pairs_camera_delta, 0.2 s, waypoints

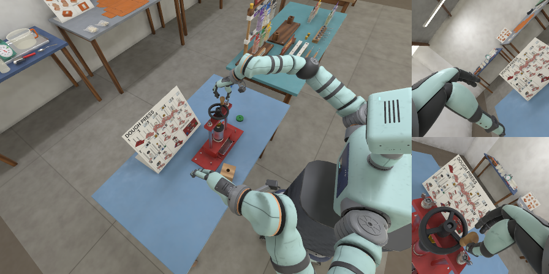R 76 -187 893, 5 55 83, -94 -26 23, 30, tips 12 17 105, 18 61 105, 3 60 105. L 10 132 535, -29 31 91, 76 65 2, 81, tips 13 10 103, 18 -89 104, 3 -89 105. Base. Camera 1019, -5 -55 -83

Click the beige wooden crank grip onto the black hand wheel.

R: position x=+0 y=-4 z=-6 rotation rx=+0.2 ry=+0.1 rz=-0.1 grip=+1 thumb thumb_x=+0 thumb_y=+0 thumb_z=+0 index index_x=+0 index_y=+0 index_z=+0 middle middle_x=+0 middle_y=+0 middle_z=+0 | L: position x=+0 y=+0 z=+0 grip=-1 thumb thumb_x=+0 thumb_y=+0 thumb_z=+0 index index_x=+0 index_y=+0 index_z=+1 middle middle_x=+0 middle_y=+0 middle_z=+0 | base forward=+0 left=+0 turn_left=+0.0
